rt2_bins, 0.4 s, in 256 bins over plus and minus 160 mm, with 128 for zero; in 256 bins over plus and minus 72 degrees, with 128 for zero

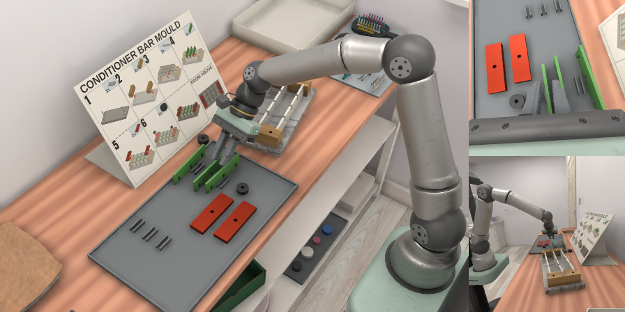R 553 123 91, 7 62 -78, 99 -11 0, 16. Camera -25 836 1062, 41 -55 -72, -80 -60 0

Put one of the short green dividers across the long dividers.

0 127 134 116 128 128 136 217
